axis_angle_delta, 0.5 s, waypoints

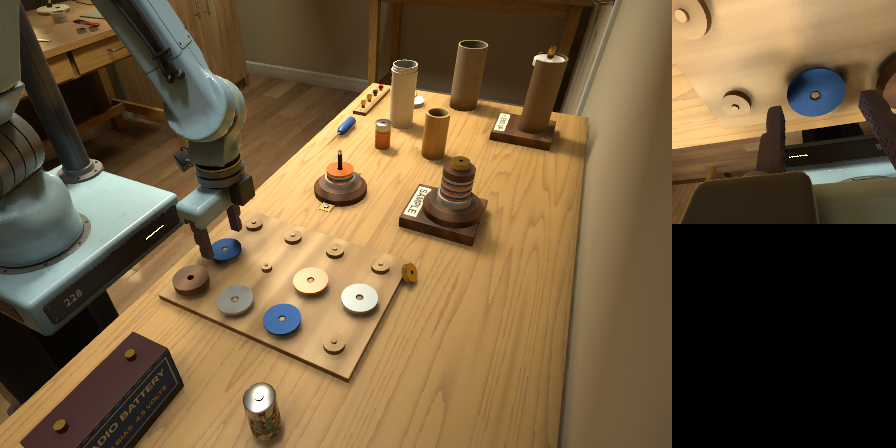R 404 116 48, 1 1 -100, -1 -100 -1, 58. Camera 785 -280 473, -35 69 -63, 90 44 -2

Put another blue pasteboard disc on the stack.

position: 0.0 -0.2 -1.8; rotation: -0.97 0.17 -0.19 0.2; gripper: 5.7
